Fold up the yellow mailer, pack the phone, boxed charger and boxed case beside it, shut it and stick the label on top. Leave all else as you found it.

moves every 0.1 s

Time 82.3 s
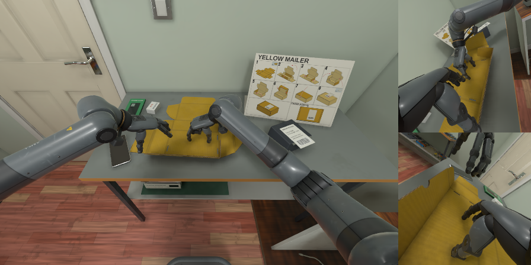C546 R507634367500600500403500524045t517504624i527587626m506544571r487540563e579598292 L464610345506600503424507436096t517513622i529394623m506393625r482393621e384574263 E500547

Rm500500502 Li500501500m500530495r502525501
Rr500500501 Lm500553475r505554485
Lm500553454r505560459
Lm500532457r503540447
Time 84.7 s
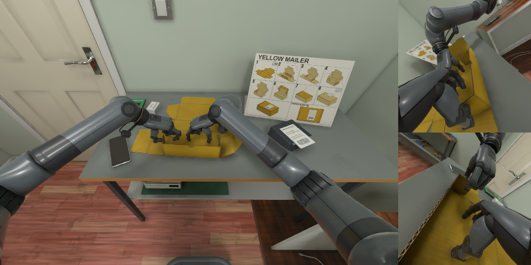C546 R507634367501600500403501524048t517502624i528590626m506544574r487540565e579598292 L474624359512599502403512479023t518480606i526426609m506456575r487460567e397581280 E500547

L524505511500500500500t499500499
L525504504500494500500
L524505496500491500500
L522507491500491500500t500502501
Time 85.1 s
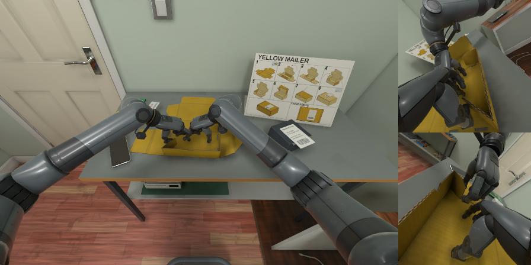C546 R507634367501600500403501524048t517503623i528591626m506544574r487540565e579598292 L484625358512599503405512471022t517480606i526426609m506456575r487460567e401584283 E500547

L518510487500493500500
L515513484500496500500t500502501
L510516484
L506515487
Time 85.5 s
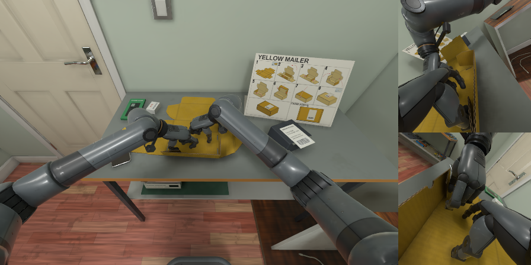C546 R507634368501600500403501524048t517503623i528591626m506544574r487540565e579598292 L489630351511599504407512466024t516482607i526426609m506456575r487460567e400587280 E500547

L503510494t501500501
hold
L500504502499499500500t502500501
hold
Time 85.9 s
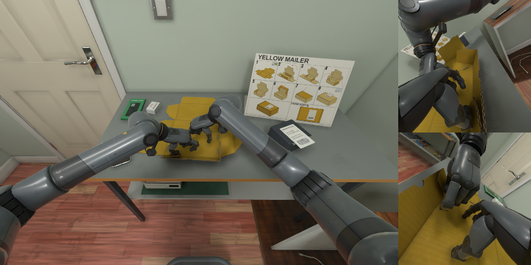C546 R507634367501600500403501524048t517503623i528591626m506544574r487540565e579598292 L490631349511599504407512465024t516482607i526426609m506456575r487460567e400588278 E500547

hold
L501503503t502500501
hold
L500502504t502500501
L497497510
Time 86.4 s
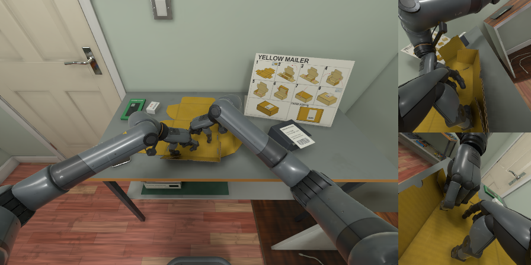C546 R507634368501600500403501524048t517503623i528591626m506544574r487540565e579598292 L490631349511599504407512465024t517482608i526426609m506456575r487460567e400588278 E500547

L494491518500501500500t502500500
L488484521500504500500
L483480518499508500500
L481472514499510500500t499500500
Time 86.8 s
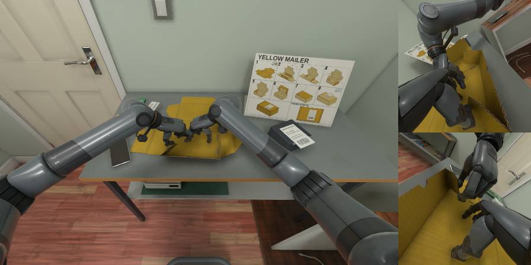C546 R507634367501600500403501524048t517502623i528591626m506544574r487540565e579598292 L484622356512599503404512473024t519482608i526426609m506456575r487460567e400584282 E500547

L480467512500509500500
L474475520500507500500
L469489530499504501500
L466501537
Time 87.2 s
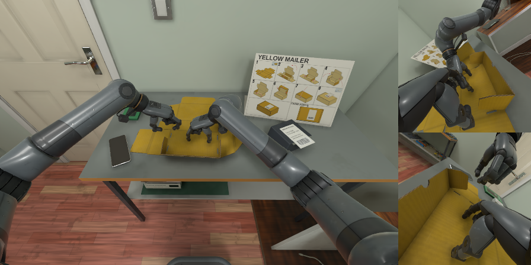C546 R507634368501600500403501524048t517503623i528591626m506544574r487540565e579598292 L471612365511599502402512482024t518482608i526426609m506456575r487460567e400578286 E500547

L465509540499500501500
L469515543499496501500
L477520545500490500500e516497517
L486523543501485500500
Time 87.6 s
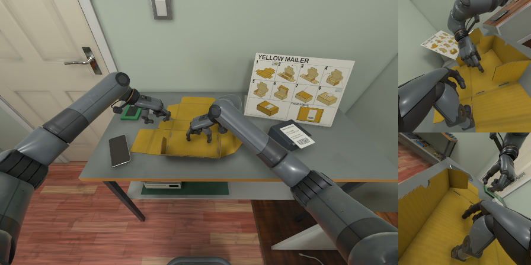C546 R507634367501600500403501524048t517503623i528591626m506544574r487540565e579598292 L459618382512599503405512472024t518482608i526426609m506456575r487460567e406576293 E500547

L492524541501482500500
L495527538501482499500
L497529534501483499500
L500531523501489500500
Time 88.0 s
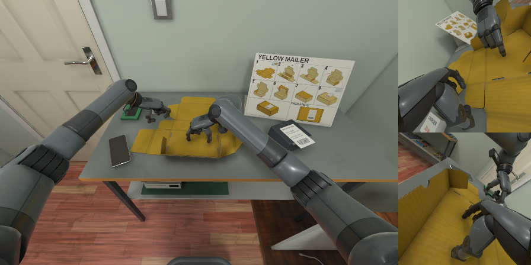C546 R507634367501600500403500524048t517502623i528591626m506544574r487540565e579598292 L457629397513599506414514450024t518482608i526426609m506456575r487460567e414578298 E500547

L503529511501495500500
L502520505
hold
hold
hold
